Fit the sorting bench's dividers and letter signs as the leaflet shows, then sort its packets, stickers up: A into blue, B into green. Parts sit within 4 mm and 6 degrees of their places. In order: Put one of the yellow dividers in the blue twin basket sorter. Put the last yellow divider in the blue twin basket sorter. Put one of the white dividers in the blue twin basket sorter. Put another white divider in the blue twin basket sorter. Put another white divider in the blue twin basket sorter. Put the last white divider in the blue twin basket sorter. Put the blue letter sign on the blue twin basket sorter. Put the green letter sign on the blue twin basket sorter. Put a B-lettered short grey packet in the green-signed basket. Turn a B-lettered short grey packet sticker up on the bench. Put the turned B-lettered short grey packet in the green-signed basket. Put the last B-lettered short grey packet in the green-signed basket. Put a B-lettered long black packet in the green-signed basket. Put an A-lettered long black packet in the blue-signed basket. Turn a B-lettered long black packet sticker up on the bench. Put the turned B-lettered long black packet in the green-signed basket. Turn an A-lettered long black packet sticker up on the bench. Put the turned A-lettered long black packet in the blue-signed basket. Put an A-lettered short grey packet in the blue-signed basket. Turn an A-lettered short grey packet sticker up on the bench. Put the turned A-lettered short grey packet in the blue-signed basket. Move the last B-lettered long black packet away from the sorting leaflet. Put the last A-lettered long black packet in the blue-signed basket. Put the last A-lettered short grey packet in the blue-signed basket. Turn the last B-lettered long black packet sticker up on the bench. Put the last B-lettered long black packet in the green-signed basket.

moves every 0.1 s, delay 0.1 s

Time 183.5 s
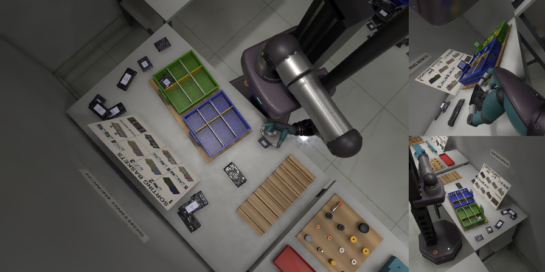C580 R572791293429506430430500571032t516515611i515579611m506545563r490543556l478541551e613711279

R516483517516500483500t500497503i500504504m500498507r500499503l501498505
R506483508523500477500t500497501m500499507r500498506l500499504
R500489502526500474500i500501500m500500506r500499504l500499503
R496495499527500472500l500500502e439454478
R495497498527501472500r500500502
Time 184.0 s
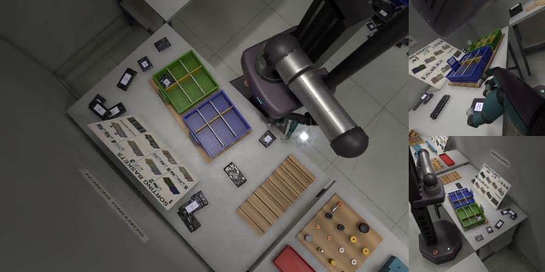C580 R579787300435540435429499571040t515509617i515585618m506543572r490541561l478540555e607696277

R494498498527501472500m500500501r500500502l501500502
R494498497527500472500r500500502
R494498497527500471500r500500502l500500502
R494499496527500471500r500500502l500500502
R494500497527500472500e411487510
